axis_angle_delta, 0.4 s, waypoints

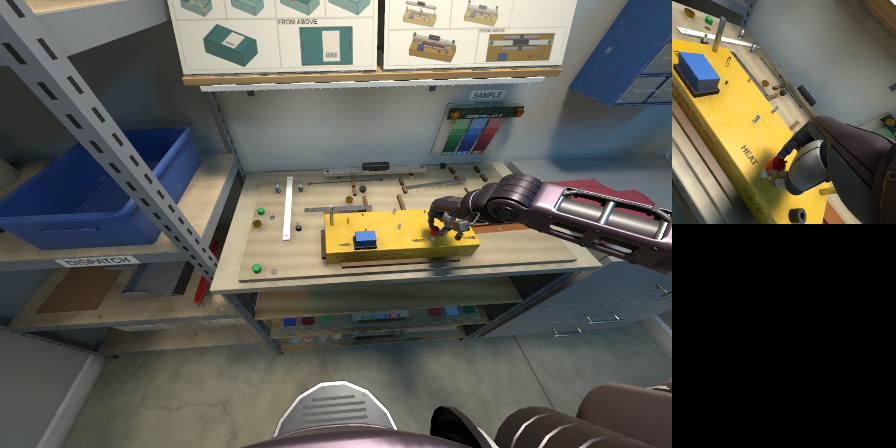R 467 -277 122, 0 0 -100, 96 27 0, 9, tips 13 24 104, 13 52 105, 6 38 53, -9 35 47, -18 35 42. Base. Camera 128 -9 544, 66 -4 -75, -7 -100 0

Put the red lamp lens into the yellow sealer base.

position: 0.0 -0.2 -0.3; rotation: -0.74 -0.21 -0.64 0.3; gripper: 0.0; thumb: 0.1 1.1 -0.3; index: 0.2 -1.1 -0.3; middle: 0.0 0.0 0.0; ring: 0.0 0.0 0.0; little: 0.0 0.0 0.0
